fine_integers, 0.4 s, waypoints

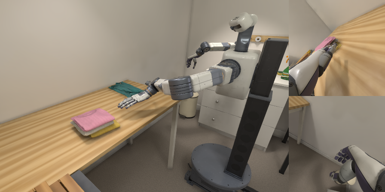R 479 -328 914, 0 0 -100, 100 -9 0, 44, tips 15 17 124, 21 76 126, 4 77 125, -12 77 122, -28 78 109. L 498 493 800, 14 27 -95, -46 -83 -31, 29, tips 56 -104 74, 27 -143 97, 5 -153 102, -17 -145 97, -40 -123 85. Base. Camera -100 1161 1315, 55 -72 -42, -79 -61 1
47877,-32849,91435,-23181,-21201,-9,4405,1507,1722,12433,2076,7595,12564,388,7658,12534,-1225,7689,12151,-2790,7832,10927,49774,49338,80044,-27436,7093,-1030,2923,5595,-10392,7431,2668,-14327,9732,472,-15305,10187,-1735,-14478,9727,-3969,-12310,8502,0,0,0

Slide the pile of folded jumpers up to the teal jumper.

47880,-32845,91422,-23182,-21199,-7,4418,1517,1700,12434,2073,7601,12562,392,7663,12531,-1222,7694,12147,-2785,7850,10926,50922,54367,76759,-26655,7259,-1427,2932,5688,-10394,7433,2656,-14385,9664,472,-15321,10165,-1728,-14481,9722,-4033,-12281,8537,0,-1,-2
